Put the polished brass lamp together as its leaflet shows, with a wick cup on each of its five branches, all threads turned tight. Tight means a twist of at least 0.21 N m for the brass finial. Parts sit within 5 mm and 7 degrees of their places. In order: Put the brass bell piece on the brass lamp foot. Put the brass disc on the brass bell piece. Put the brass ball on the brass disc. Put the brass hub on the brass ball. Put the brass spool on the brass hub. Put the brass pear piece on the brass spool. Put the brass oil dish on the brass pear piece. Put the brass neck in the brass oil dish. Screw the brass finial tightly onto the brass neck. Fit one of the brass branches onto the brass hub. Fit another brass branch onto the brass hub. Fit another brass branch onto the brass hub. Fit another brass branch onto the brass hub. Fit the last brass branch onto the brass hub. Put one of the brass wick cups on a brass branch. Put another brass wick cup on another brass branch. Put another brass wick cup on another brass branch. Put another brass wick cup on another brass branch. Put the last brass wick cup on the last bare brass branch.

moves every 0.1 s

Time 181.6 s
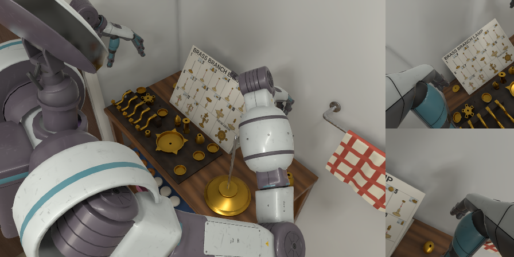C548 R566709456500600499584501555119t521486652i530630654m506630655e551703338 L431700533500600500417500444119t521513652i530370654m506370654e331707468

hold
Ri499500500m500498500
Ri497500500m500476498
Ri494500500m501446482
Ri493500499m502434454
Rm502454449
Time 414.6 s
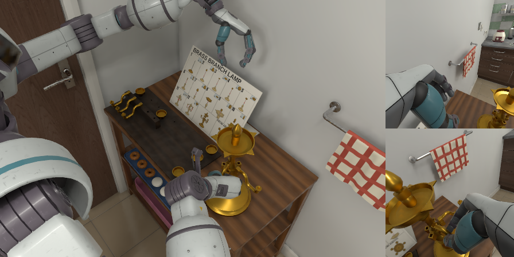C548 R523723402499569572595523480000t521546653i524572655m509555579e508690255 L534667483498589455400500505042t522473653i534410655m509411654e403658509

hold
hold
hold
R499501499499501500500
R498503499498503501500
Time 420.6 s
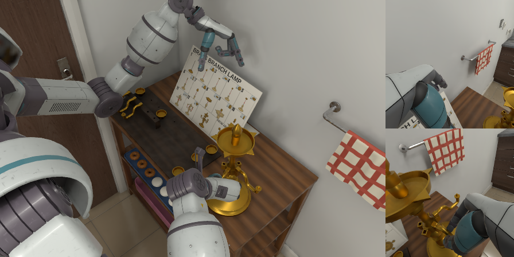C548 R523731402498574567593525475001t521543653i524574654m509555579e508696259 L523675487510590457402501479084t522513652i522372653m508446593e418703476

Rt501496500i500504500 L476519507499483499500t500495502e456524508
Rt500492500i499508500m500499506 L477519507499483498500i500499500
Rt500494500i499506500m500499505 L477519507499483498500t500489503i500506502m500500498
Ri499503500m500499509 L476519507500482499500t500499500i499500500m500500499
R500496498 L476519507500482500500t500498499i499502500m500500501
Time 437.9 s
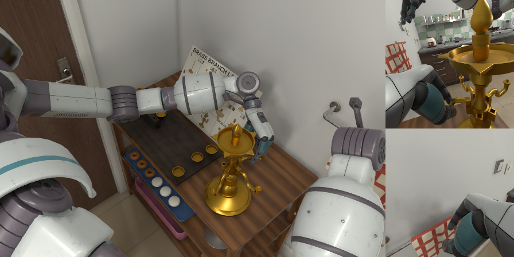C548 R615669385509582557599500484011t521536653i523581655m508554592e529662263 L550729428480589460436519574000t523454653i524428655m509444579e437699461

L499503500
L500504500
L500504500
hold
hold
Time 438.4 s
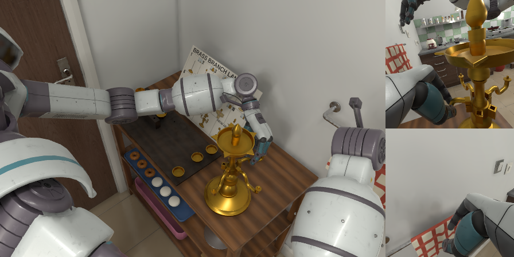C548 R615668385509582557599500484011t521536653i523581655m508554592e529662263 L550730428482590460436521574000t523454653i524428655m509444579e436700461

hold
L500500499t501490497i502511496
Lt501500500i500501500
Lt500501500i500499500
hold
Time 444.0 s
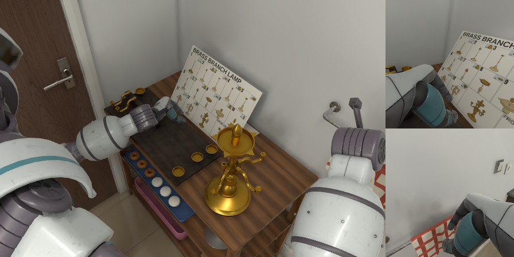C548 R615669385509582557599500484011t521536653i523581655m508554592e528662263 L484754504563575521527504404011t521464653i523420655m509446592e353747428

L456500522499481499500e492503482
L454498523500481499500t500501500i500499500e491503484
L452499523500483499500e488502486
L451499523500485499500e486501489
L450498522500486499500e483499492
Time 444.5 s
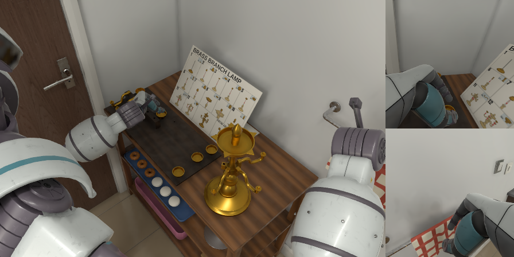C548 R615668385509582557599500484011t521536653i523581655m508554592e528662263 L459752516556572540556502417012t521465653i523419655m509446593e346748421

L449498522500488500500e480498494
L450498522500490500500e478497496
L450501521500491500500e475497497
L451501521500493500500e473495498
L458504519500495500500e476495498
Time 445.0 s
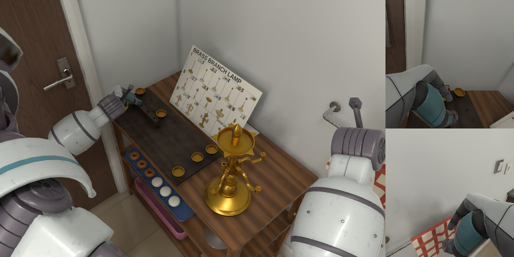C548 R615669385509582557599500484011t521536653i523581655m508554592e528662263 L431751528550572549569501428012t521465653i523419655m509446593e333746419

L470507515500496500500e482496499
L483508509
L494504504
hold
hold
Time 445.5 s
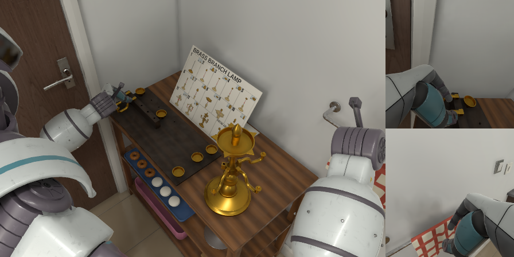C548 R615668385509582557599500484011t521536653i523581655m508554592e529662263 L423754532548571551572501430012t521465653i523419655m509446593e327745418

hold
L502505502
L503510504
L504513504
L505514504
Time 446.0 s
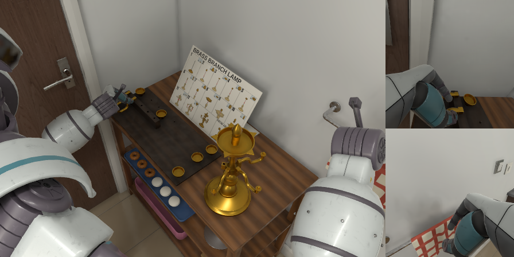C548 R615668385509582557599500484011t521536653i523581655m508554592e529662263 L424757534548572551572501430012t521465653i523419655m509446593e329745418

L504513504
L503510503
hold
L500502500
hold
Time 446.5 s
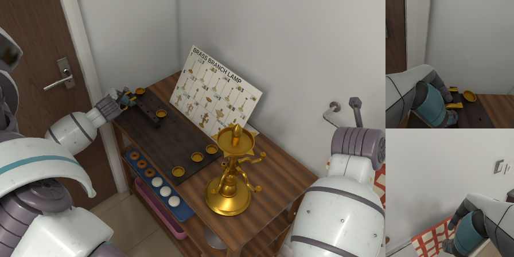C548 R615668385509582557599500484011t521536653i523581655m508554592e529662263 L425762535548571551572501430012t521465653i523419655m509446593e330746418

hold
L500500500501499500500t500498500i500502500
L500500499t500495499i500505499e499499501
Lt500498500i500502500
L499500500t500496500i500504500
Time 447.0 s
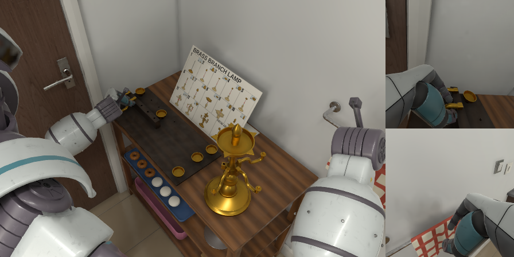C548 R615668385509582557599500484011t521536653i523581655m508554592e528662263 L425762535548571552572502431007t521461653i523423655m509446593e330746418

Lt500496500i500504500
Lt500496500i501506500
Lt500496500i501505500
Lt500496500i501505500
Lt500499499i500502499
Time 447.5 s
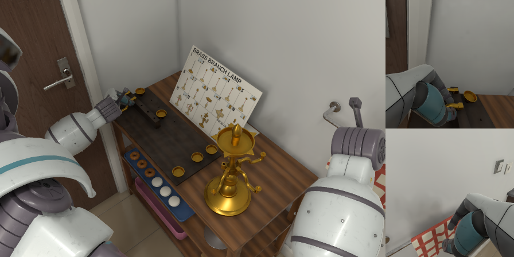C548 R615668385509582557599500484011t521536653i523581655m508554592e528662263 L425762535548571552572502431000t521457654i524428656m509446593e330746418

Lt501496498i501505498m500500499
Lt501492497i501508497m500501496
Lt501491497i501509497
Lm500500496
Lt501492498m500500496
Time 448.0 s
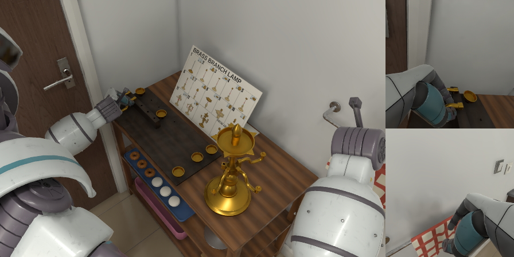C548 R615668385509582557599500484011t521536653i523581655m508554592e528662263 L425762535548571552572502431000t521457652i524429655m509446588e330746418

Lm500500496
Lm500500496
hold
Lm500500496
Lt502485496i503515495m500499497
Lt503476491i504524490
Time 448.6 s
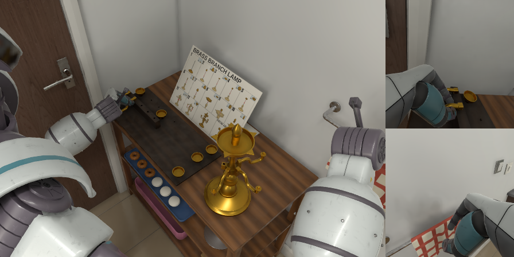C548 R615668385509582557599500484011t521536653i523581655m508554592e528662263 L425762535548571552572502431000t521456653i524430655m509446581e330746418

Lt503473489i505527488m500499499
Lm500499498
L500498500t504473490i505527488
L499496500
L499494499
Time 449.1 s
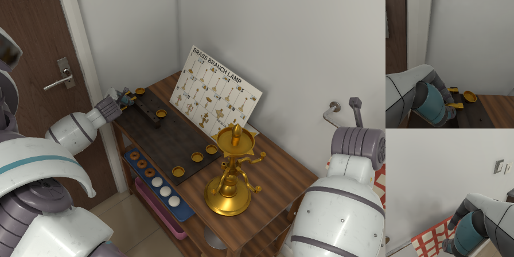C548 R615668385509582557599500484011t521536653i523581655m508554592e528662263 L425761535548571552572502431000t521455652i525430655m509444579e330746418

L500495499
hold
hold
L499499500
hold
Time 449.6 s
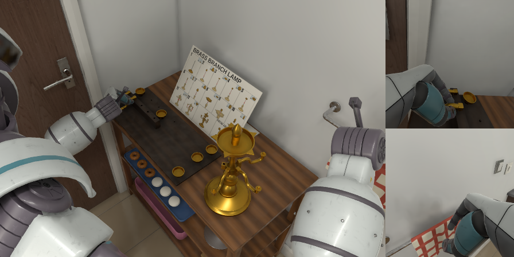C548 R615668385509582557599500484011t521536653i523581655m508554592e528662263 L425760535548571552572502431000t521455653i526430655m509444579e330746418

L499494499
L499487499
L499482499
L500481499e500499506
L509480493500502500500t506474490e503500507
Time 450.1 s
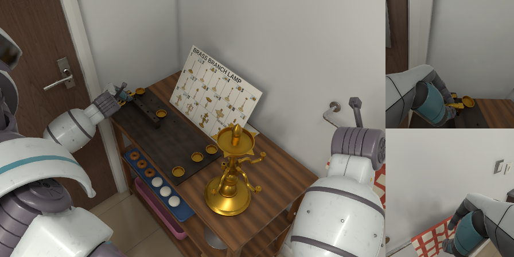C548 R615668385509582557599500484011t521536653i523581655m508554592e528662263 L424754534548571552572502431000t520455652i526430655m509444579e330746419

L521480485500505500500e508502505
L532480478500508500500e513503504
L539478474500509501500e516502506
L543478472499511501500e517501508
L543478472499513501500e517501510
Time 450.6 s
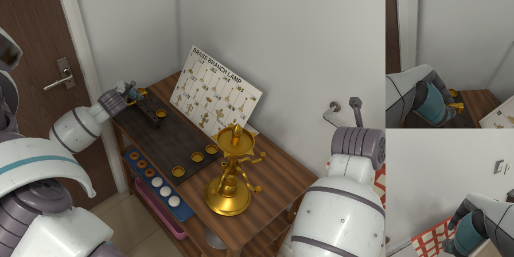C548 R615668385509582557599500484011t521536653i523581655m508554592e528662263 L442742523554572545562502422000t521455653i526430655m509444579e337746422

L542478472499514500500e515501511
L542477472499515500500e516500514
L542475472500517500500e516498517
L542476472500518501500t507474490e516497519
L541476474499519501500e517496522
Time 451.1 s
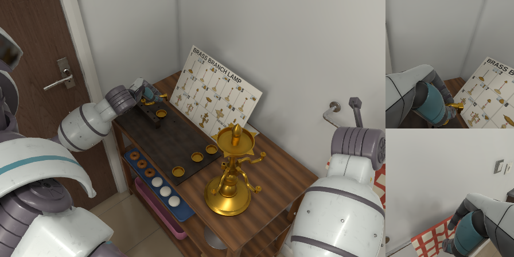C548 R615669385509582557599500484011t521536653i523581655m508554592e529662264 L465731507563573528538503407000t521455653i526430655m509444579e346746430

L540475475499520500500e517494525
L538476475499520500500e516494526
L537476476499520501500e518492526
L535476478500520501500e518491526
L533477478500520500500e517490527
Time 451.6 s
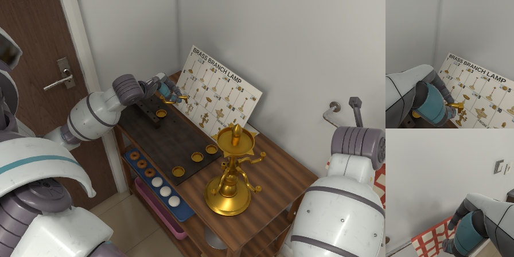C548 R615668385509582557599500484011t521536653i523581655m508554592e528662263 L486718494567574504504503400000t522455653i526430655m509444579e357743443

L531480479499520500500e516490527
L530479479499520500500
L529480480500520501500
L528482479500520501500
L527482478500520500500
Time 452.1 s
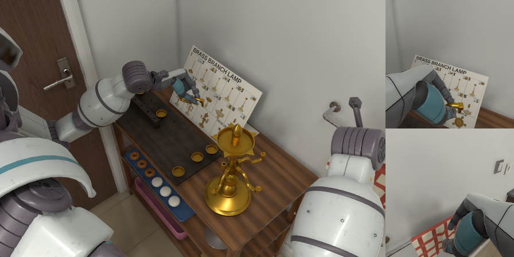C548 R615668385509582557599500484011t521536653i523581655m508554592e529662264 L502708481563576481468502405000t522455653i526430655m509444579e367737456

L527483478499520500500
L526485477499520500500e520485522
L525488476500520500500
L524492475500520500500t507473489
L524495473500520500500
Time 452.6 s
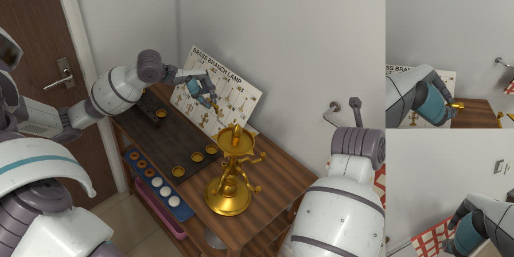C548 R615668385509582557599500484011t521536653i523581655m508554592e529662264 L516701467551576460437502423000t522455653i526430655m509444579e378730466

L522499471500520501500
L521504470500519500500
L519510471500519500500
L517515471500520500500
L515518471500520500500
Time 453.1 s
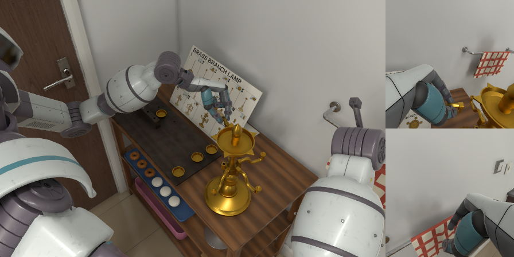C548 R615668385509582557599500484011t521536653i523581655m508554592e529662264 L526705451532578446413502450000t522455653i526430655m509444579e388725469

L514521472500519500500
L512524473500518500500
L510524476500516500500
L507521481500512500500
L504517486500507499500
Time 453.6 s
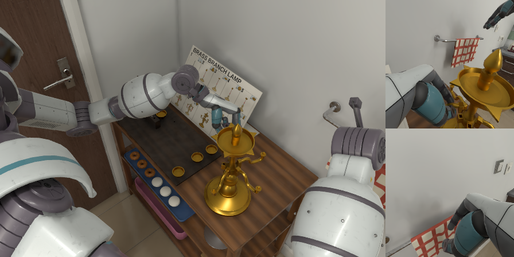C548 R615669385509582557599500484011t521536653i523581655m508554592e529662264 L531717437514578439402501479000t522455653i526430655m509444579e394724468

L501510493500503499500
hold
L500500500
hold
L500501500
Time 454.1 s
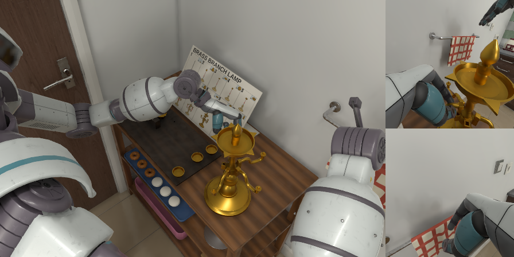C548 R615668385509582557599500484011t521536653i523581655m508554592e529662263 L532719435513578439402502481000t522455653i526430655m509444579e394725467

L500502501
L500503502
L500503502
hold
hold
